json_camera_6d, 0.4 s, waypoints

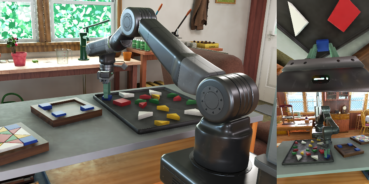R -152 12 1397, -2 96 26, -12 26 -96, 40. Base. Camera 1278, 2 -96 -26
{"arm": {"position": [-0.152, 0.012, 1.397], "rotation": [0.993, 0.055, -0.109, -0.119, 0.259, -0.958], "gripper": 0.040}, "base": [0.000, 0.000, 0.000]}

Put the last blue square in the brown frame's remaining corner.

{"arm": {"position": [-0.156, -0.015, 1.386], "rotation": [0.984, 0.068, -0.162, -0.174, 0.255, -0.951], "gripper": 0.035}, "base": [0.000, 0.000, 0.000]}
